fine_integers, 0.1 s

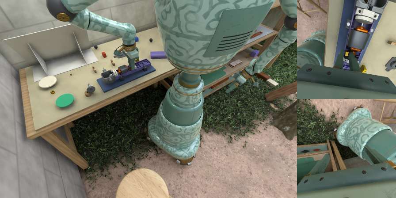R -23 -343 644, 11 44 -89, -53 78 32, 110. L 197 282 846, 0 0 -100, 98 22 0, 17. Base. Camera -512 427 1408, 60 -21 -77, -34 -94 -1
-2290,-34337,64401,-7588,27418,5997,11000,19684,28170,84618,19618,24513,0,1740,0,0,0

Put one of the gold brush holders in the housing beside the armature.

-2285,-34329,64393,-7586,27418,5999,11000,19693,28170,85690,19616,24514,9,1340,1,6,0
